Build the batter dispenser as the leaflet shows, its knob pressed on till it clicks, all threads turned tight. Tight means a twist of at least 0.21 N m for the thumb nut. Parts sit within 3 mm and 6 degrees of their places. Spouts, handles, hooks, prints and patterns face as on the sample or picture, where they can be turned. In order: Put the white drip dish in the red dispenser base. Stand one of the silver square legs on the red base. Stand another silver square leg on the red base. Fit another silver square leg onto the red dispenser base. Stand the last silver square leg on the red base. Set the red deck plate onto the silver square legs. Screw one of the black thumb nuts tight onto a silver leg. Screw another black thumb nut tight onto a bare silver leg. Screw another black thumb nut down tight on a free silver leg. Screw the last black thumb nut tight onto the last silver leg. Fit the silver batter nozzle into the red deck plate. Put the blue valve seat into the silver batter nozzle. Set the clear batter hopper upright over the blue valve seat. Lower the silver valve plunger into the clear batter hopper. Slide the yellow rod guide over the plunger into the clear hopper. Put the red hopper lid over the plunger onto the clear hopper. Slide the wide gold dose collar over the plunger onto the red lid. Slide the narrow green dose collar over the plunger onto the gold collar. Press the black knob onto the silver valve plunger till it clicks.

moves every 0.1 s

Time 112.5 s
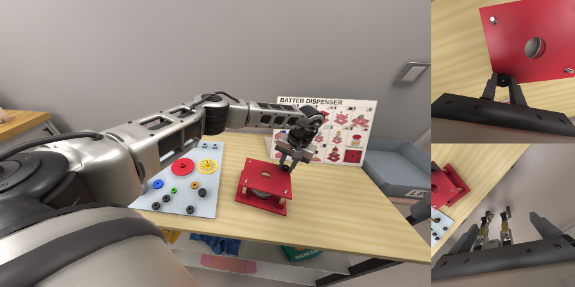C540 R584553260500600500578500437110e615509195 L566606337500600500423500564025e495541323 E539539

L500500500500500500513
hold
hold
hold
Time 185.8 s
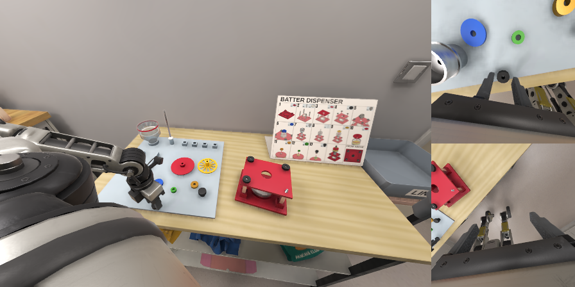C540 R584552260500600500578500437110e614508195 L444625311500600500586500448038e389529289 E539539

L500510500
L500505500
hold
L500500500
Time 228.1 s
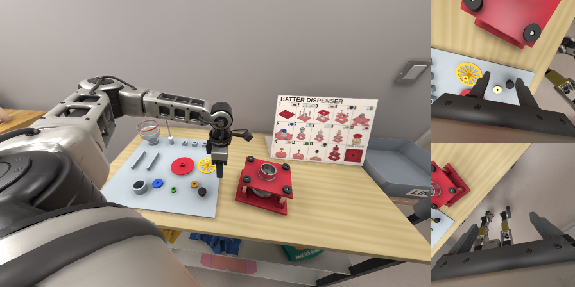C540 R584551260500600500578500437110e614508195 L501602332501600500490500401055e429534329 E539539

L451514503500500501500
L451514503
L452514503
L452514502
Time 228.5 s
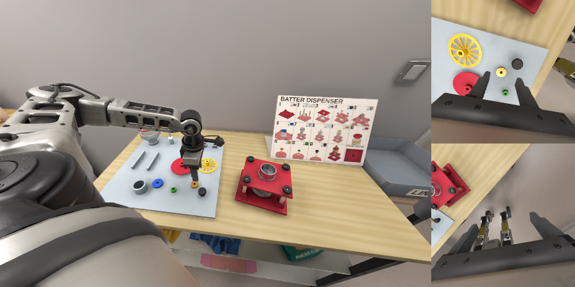C540 R584551260500600500578500437110e614508195 L479608333501600500490500401055e411535318 E539539

L451514502
L451514503
L451515503
L452515503
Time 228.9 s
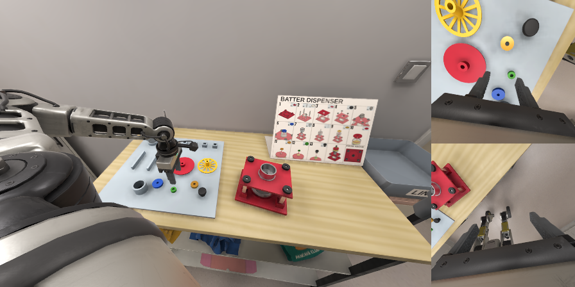C540 R584551260500600500578500437110e614508195 L457615334501600500490500401055e397533304 E539539

L455515503
L459515503
L472511502
L486506501e496501494
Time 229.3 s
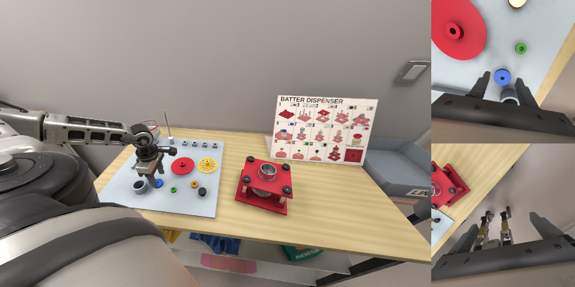C540 R584551260500600500578500437110e614508195 L440621335501600500490500401055e392530295 E539539

L494504500e498503497
hold
L499501500
hold
hold
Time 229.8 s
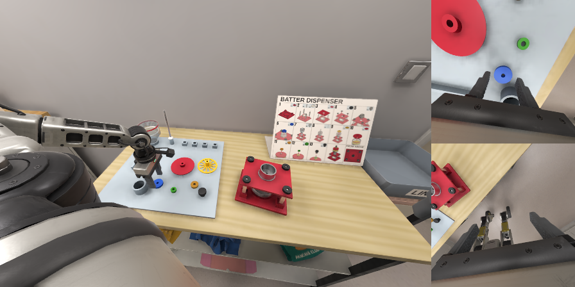C540 R584552260500600500578500437110e614508195 L438622335500600500490500401055e391531294 E539539

hold
hold
L500504500
L500507500
L499510500
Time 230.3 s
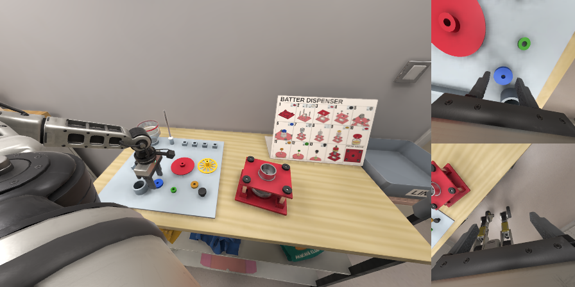C540 R584552260500600500578500437110e614508195 L438624335500600500490500401055e391531295 E539539

L499512500
L500509500
L500504500
hold
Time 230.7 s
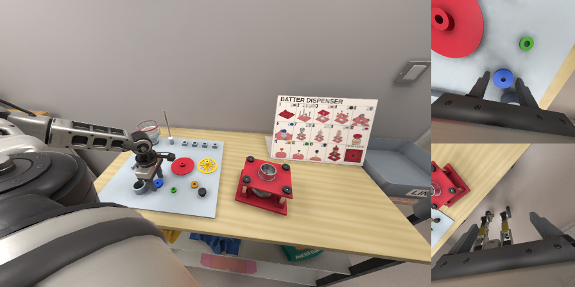C540 R584552260500600500578500437110e614508195 L438628335500600500490500401055e393532297 E539539

hold
L500500500500500500476
hold
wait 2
L500499500
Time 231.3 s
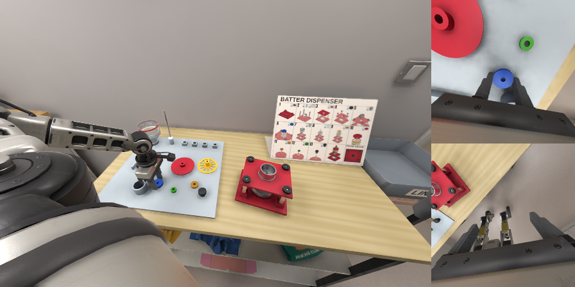C540 R584552260500600500578500437110e614508195 L438628335500600500490500401041e393532297 E539539

L501492500
L505484500
L519476499
L534472498
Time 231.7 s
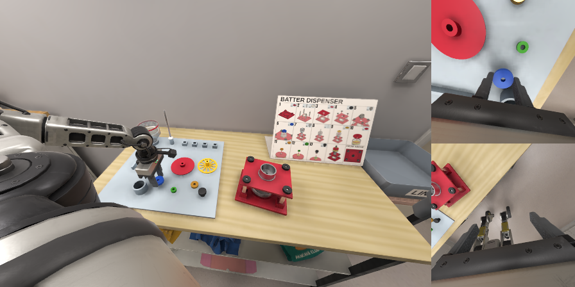C540 R584552260500600500578500437110e614508195 L442621335500600500490500401041e392531296 E539539

L544474497
L548478497
L549480498
L550481498
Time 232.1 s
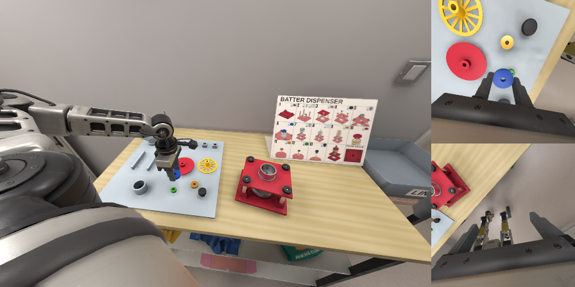C540 R584552260500600500578500437110e614508195 L462611334500600500490500401041e399533307 E539539

L551482497
L551483497
L551484498500500500500e541498533
L551485497
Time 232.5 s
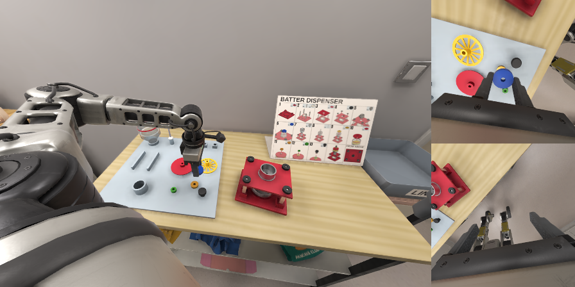C540 R584552260500600500578500437110e614508195 L485603333500600500490500401041e415534321 E539539

L552485498
L552486497
L551486497
L551486497
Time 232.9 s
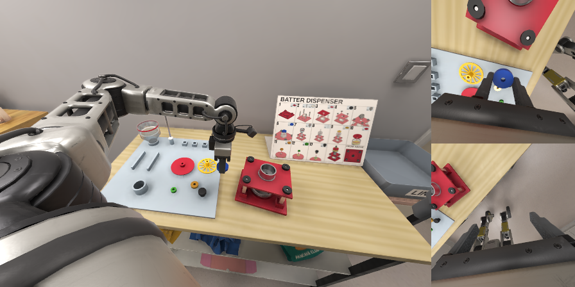C540 R584552260500600500578500437110e614508195 L508597332500600500490500401041e436533331 E539539

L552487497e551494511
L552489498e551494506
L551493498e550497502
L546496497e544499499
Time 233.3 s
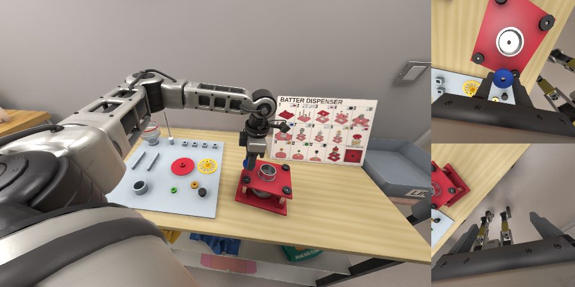C539 R584552260500600500578500437110e614508195 L531592331499600500490499401041e459532334 E539539

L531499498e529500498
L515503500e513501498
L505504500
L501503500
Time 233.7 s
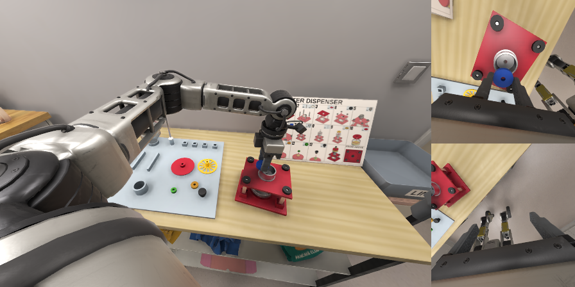C539 R584552260500600500578500437110e614509195 L540593330500600500490500400041e468532334 E539539

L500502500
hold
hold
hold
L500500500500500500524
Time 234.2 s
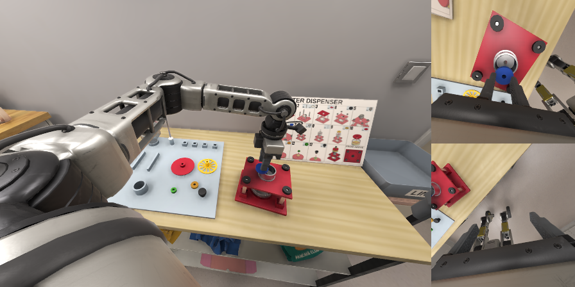C540 R584552260500600500578500437110e614509195 L540594330500600500490500401031e468532334 E539539

hold
hold
hold
hold
L500502500
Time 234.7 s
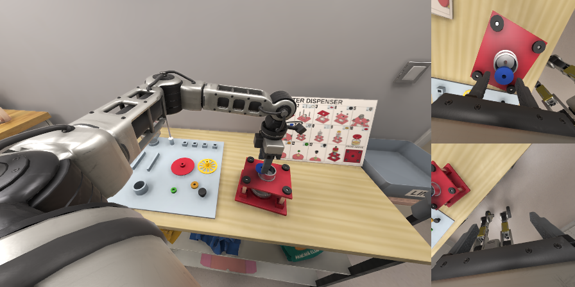C540 R584552260500600500578500437110e614509195 L540594330500600500490500401055e468532334 E539539

L500505499
L500507499
L500507499
L500506500
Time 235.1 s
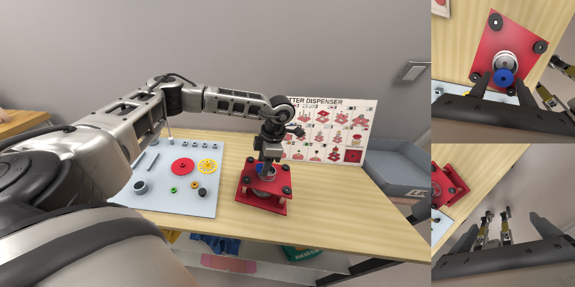C540 R584552260500600500578500437110e614509195 L540596330500600500490500401055e468534334 E539539

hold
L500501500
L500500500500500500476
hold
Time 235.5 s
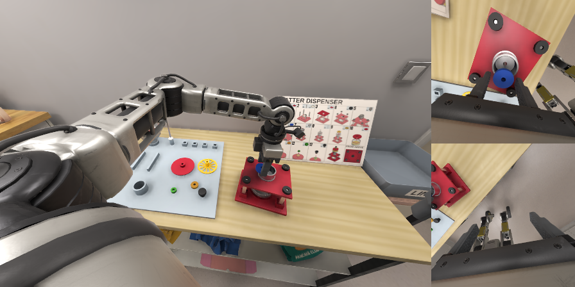C540 R584552260500600500578500437110e614509195 L540597330500600500490500401041e468534334 E539539

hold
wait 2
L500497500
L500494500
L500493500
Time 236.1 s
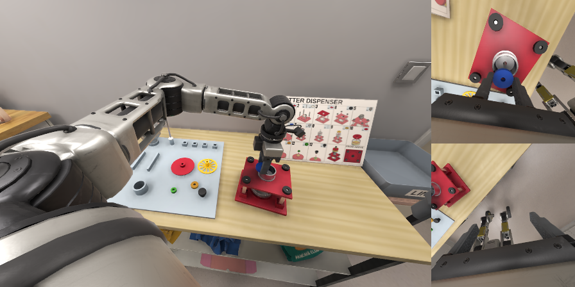C540 R584552260500600500578500437110e614509195 L540596330500600500490500401042e468533334 E539539

L500495500
L500497500
L500498500
hold
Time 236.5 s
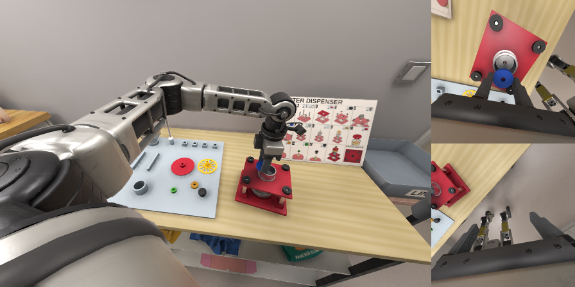C540 R584552260500600500578500437110e614509195 L540594330500600500490500401041e468533334 E539539

hold
hold
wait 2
L507501499
L514502499
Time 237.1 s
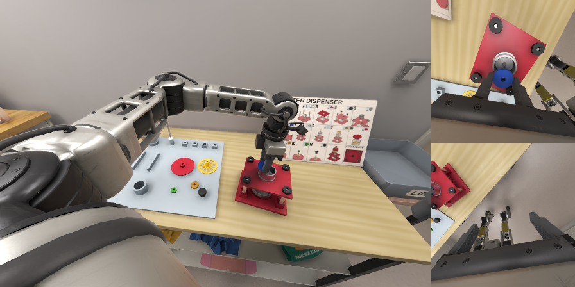C540 R584552260500600500578500437110e615509195 L542594330500600500490500401041e469533334 E539539

L514504499501500500500
L511505499
L506506500
L501506500
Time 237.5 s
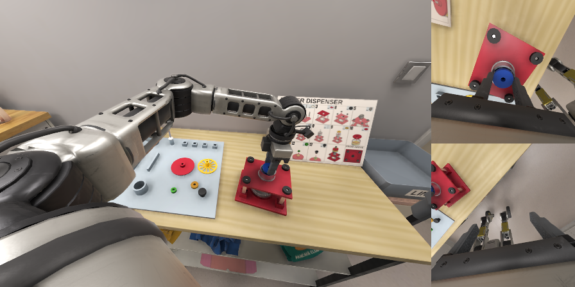C540 R584552260500600500578500437110e614508195 L546597329500600501490501401041e474534333 E539539

L500505500
L500504500
L500503500
hold
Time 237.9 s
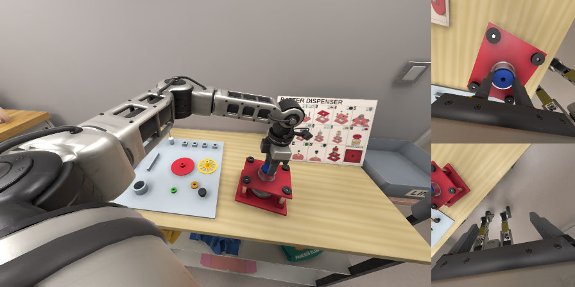C540 R584552260500600500578500437110e614508195 L546598329500600501490501401041e474535332 E539539

hold
hold
L500500500500500500514
hold
hold
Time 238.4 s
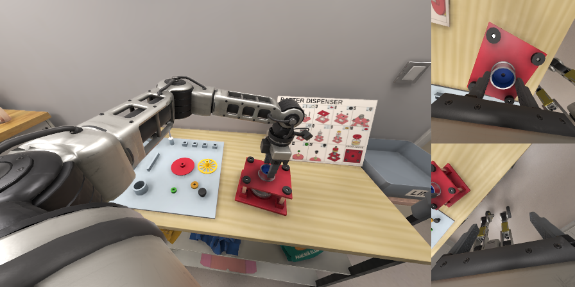C540 R584552260500600500578500437110e614509195 L546598329500600501490501401055e474535333 E539539

hold
L500497500
L500491500
L494487503500499499469
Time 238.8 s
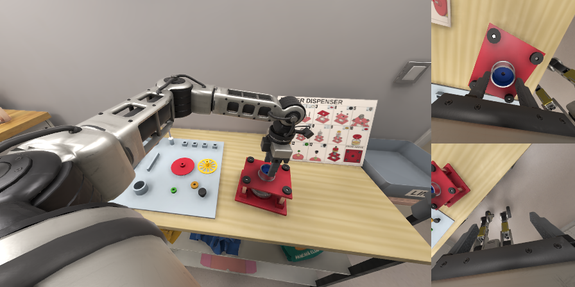C540 R584552260500600500578500437110e614509195 L546596329500600501490501401055e474534333 E539539

L485487508500498499500
L473490514500496499500
L462493519500494498500
L456496522499493497500
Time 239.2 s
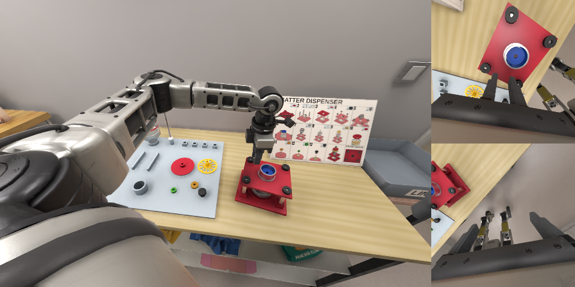C540 R584552260500600500578500437110e614509195 L532592336503600501497501400024e461532334 E539539

L455498523499493497500
L455499523500493498500
L455499523500493498500
L455500523500493498500
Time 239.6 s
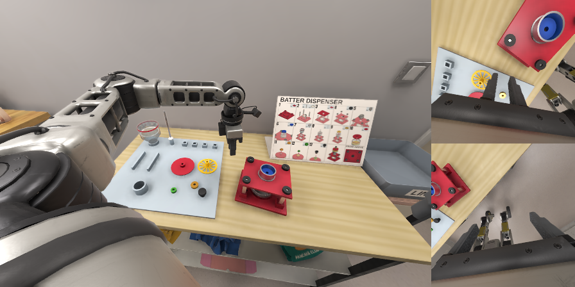C540 R584552260500600500578500437110e614509195 L514591345507600501507500400024e440533332 E539539

L455501523500493498500e459499488
L455501524501493498500e461498485
L455500524501493497500e464499483
L455501523500493497500
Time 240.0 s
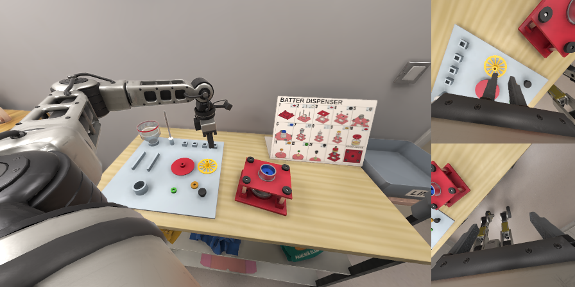C540 R584552260500600500578500437110e614509195 L492592357511599503519500402024e422533326 E539539

L455502523500493498500
L455502524501493498500
L455501524501493498500
L454502524501492498500
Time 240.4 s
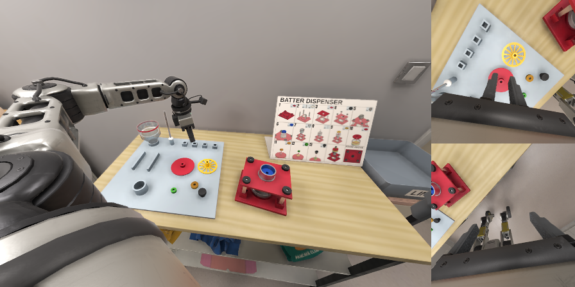C540 R584552260500600500578500437110e614509195 L472592368515599505530500405024e411533318 E539539

L455502524501492498500
L455502523501493497500
L455502523501493497500
L455502524501493498500
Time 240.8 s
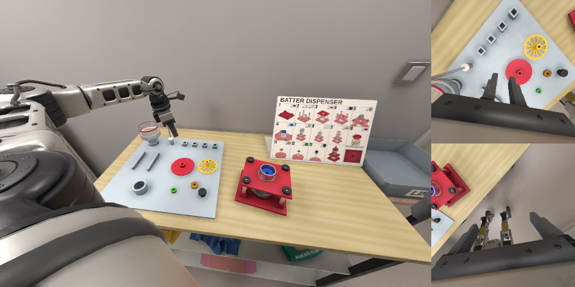C540 R584552260500600500578500437110e614509195 L451593378518598508541500409024e404533312 E539539

L455502524501493498500
L455502524501493498500
L454502524502493498500
L456503523502493498500
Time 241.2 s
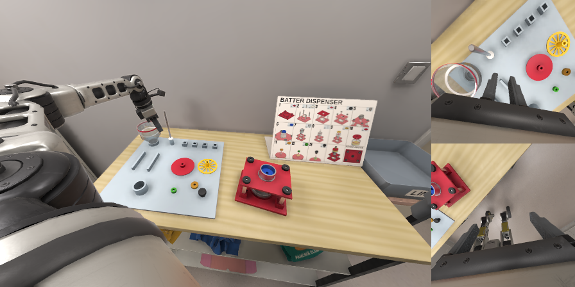C540 R584552260500600500578500437110e614509195 L431594388521597512550500414024e404533312 E539539

L458504522501493498500
L467504518501495499500
L480503511501497500500
L491502505501498500500
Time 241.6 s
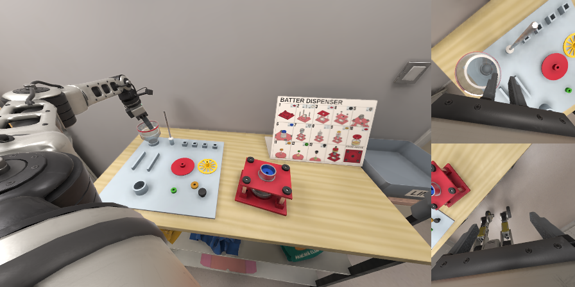C540 R584552260500600500578500437110e614509195 L419596395522597514555500417024e407534315 E539539

L496501502
L498501501
hold
hold
L499500500
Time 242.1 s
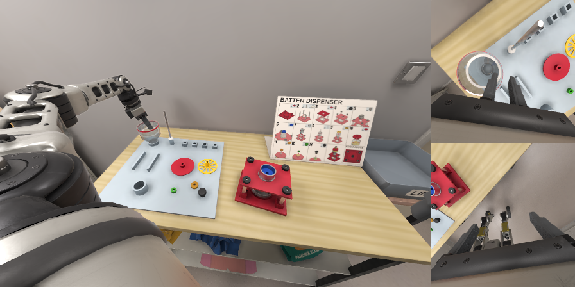C540 R584552260500600500578500437110e614509195 L418596395521597515556500417024e408534316 E539539

hold
hold
hold
L500505500
L499511500
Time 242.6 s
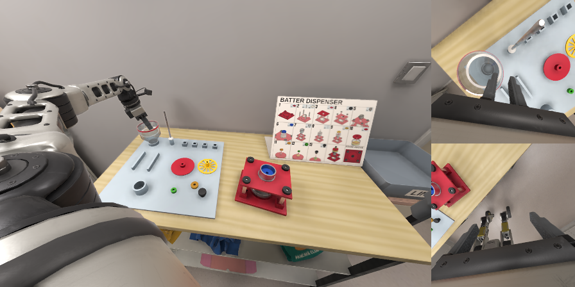C540 R584552260500600500578500437110e614509195 L418597395521597515556500417024e408535316 E539539

L499516501
L500518501
L500518500
L500516500
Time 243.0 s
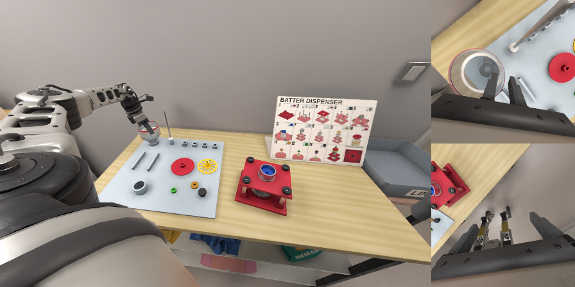C540 R584552260500600500578500437110e614509195 L418604395521597515556500417024e409536317 E539539

L500511500
hold
L500501500
L500500500500500500476
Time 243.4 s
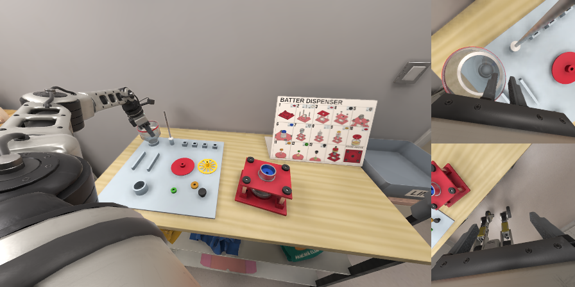C540 R584552260500600500578500437110e614509195 L418607395521597515556500417024e410537317 E539539

hold
hold
hold
L500499500
L500493500
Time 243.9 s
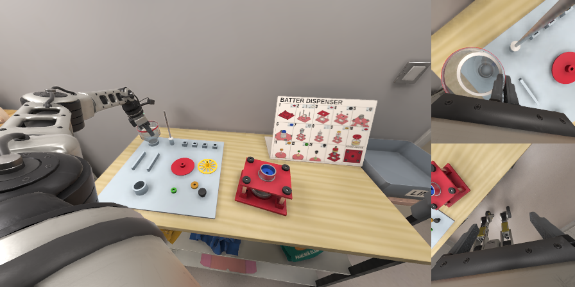C540 R584552260500600500578500437110e614509195 L418607395521597515556500417005e410537317 E539539

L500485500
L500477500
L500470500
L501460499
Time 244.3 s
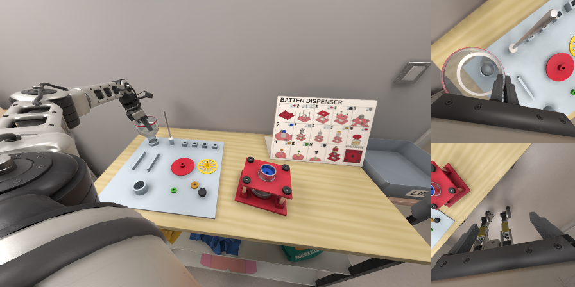C540 R584552260500600500578500437110e614509195 L418600395521597515556500417005e408535316 E539539

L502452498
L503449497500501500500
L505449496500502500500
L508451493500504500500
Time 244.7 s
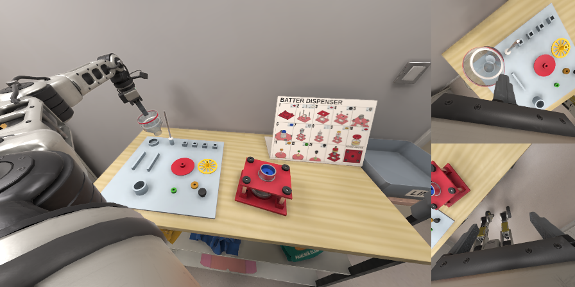C540 R584552260500600500578500437110e614509195 L419576394522597515555500417000e407532315 E539539

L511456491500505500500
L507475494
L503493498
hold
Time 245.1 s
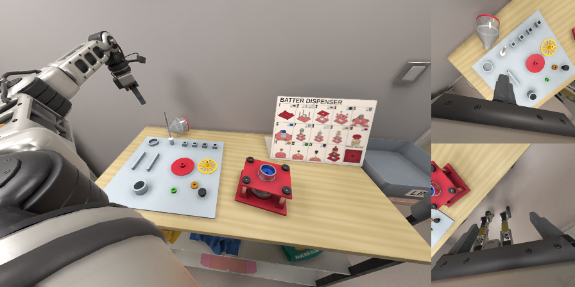C539 R584552260500600500578500437110e614509195 L422564392522597514552500414000e407530315 E539539

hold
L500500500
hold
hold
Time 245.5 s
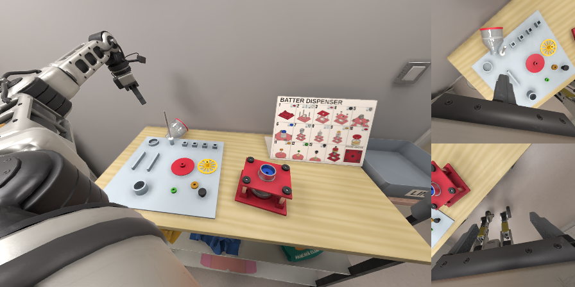C540 R584552260500600500578500437110e614509195 L422564392522597514552500414000e407530315 E539539

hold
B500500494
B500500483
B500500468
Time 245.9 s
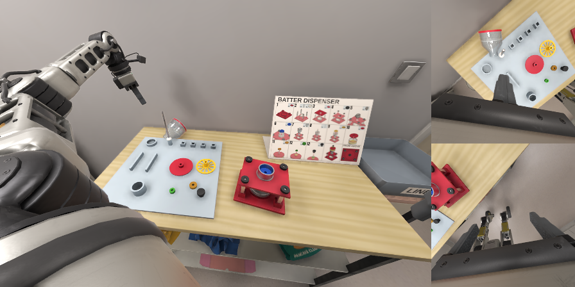C540 R584552260500600500578500437110e615509195 L422564392522596514551500414000e407530315 E539539

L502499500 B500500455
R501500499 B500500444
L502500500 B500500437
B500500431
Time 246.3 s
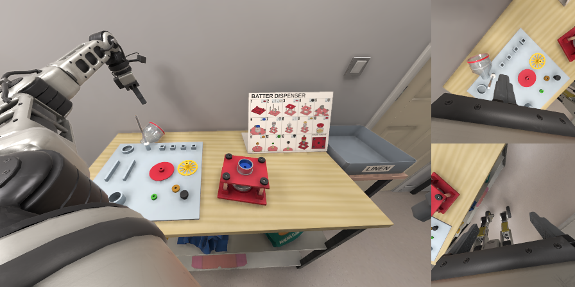C540 R584552259500600500578500437110e615509195 L423564392522597514551500414000e407530315 E539539

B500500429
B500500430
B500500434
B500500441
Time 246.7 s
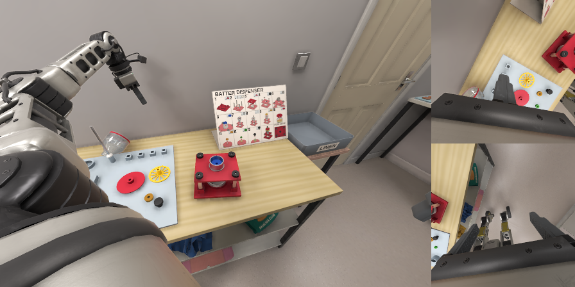C540 R584552259500600500578500437110e614509195 L423564392522597514551500414000e407530315 E539539

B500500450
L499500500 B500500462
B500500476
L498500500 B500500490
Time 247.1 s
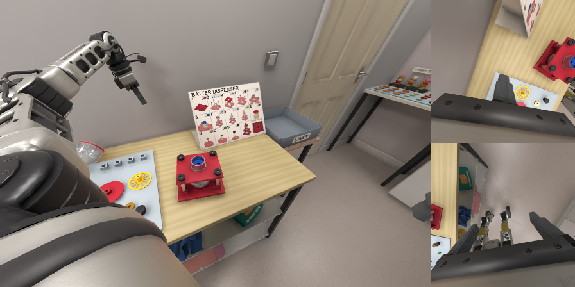C540 R584552259500600500578500437110e614509194 L422564392522597514551500414000e407530315 E539539

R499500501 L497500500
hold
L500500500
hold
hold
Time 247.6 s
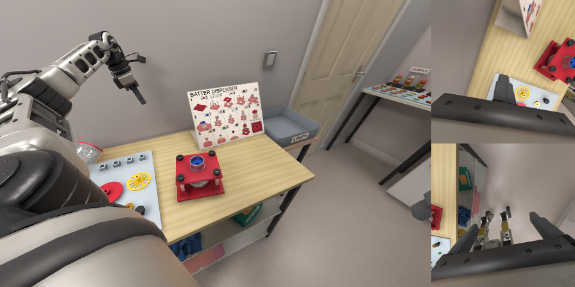C540 R584552260500600500578500437110e614509195 L422564392522597514551500414000e407530315 E539539

hold
L496504499501498501528
L490508498502495502500
L481515497503490504500
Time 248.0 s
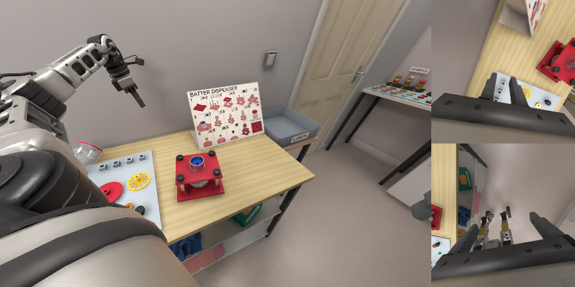C540 R584552260500600500578500437110e614509195 L419566391519597517556503417028e405531313 E539539

L475520496503486507500
L471523494504484508500
L469524494504484508500
L468525493503484508500
